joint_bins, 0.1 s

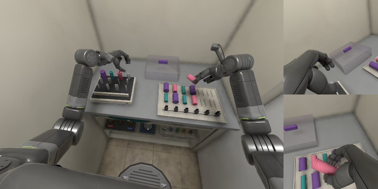R joints 43 25 -19 87 39 -89 63, 579 -206 181, -1 59 -81, 82 -45 -35, 25, tips 15 27 124, 24 67 125, 6 67 125, -10 43 56, -22 41 51. L joints 33 19 -4 98 44 -72 4, 580 186 228, 24 -40 -88, -92 20 -34, 40, tips 15 -19 124, 24 -74 125, 6 -74 125, -10 -40 66, -21 -39 60. Torso joints 396. Base. Head 9 51. Camera 67 12 642, 62 10 -78, 16 -99 0

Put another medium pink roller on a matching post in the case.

130 126 130 126 139 126 118 27 128 128 128 128 128 128 128 128 128 128 128 128 128 128 128 127 125 127 131 135 130 124 106 128 128 128 128 128 128 128 128 128 128 128 128 128 128 128 128 128 128 128 128 128
